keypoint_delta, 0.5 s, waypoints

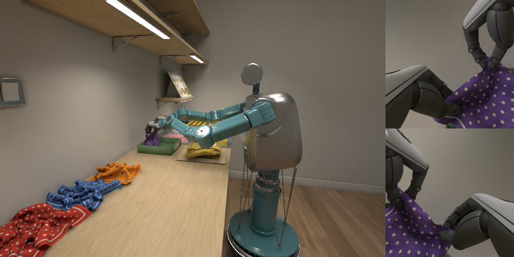R -259 315 1344, -51 86 -9, -86 -51 3, 1, tips 15 42 123, 20 56 125, 4 59 125. L -282 327 1238, -43 86 29, 80 51 -32, 0, tips 15 -38 126, 20 -53 126, 5 -52 126. Base. Camera 1220, 0 22 98, 100 -1 0

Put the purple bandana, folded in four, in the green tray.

R537545493560518485565531486t500508497i500492497m500497499 L529537493565520485561531487t501481493i500513495m500506497
